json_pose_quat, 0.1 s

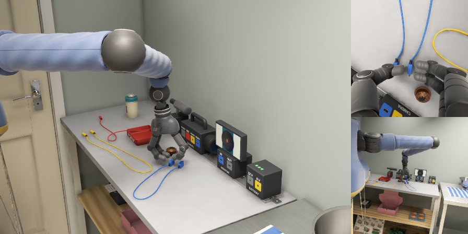R 630 -518 30, 5 -12 -99, -42 90 -13, 19, tips 0 -21 159, 15 20 160, -15 20 160. Camera -310 -1786 835, 56 74 -37, 79 -62 -3
{"arm": {"position": [0.630, -0.518, 0.030], "rotation": [0.012, -0.215, 0.974, -0.067], "gripper": 0.019, "thumb": [0.000, -0.021, 0.159], "index": [0.015, 0.020, 0.160], "middle": [-0.015, 0.020, 0.160]}}

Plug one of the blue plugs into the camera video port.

{"arm": {"position": [0.630, -0.518, 0.020], "rotation": [0.013, -0.214, 0.974, -0.067]}}
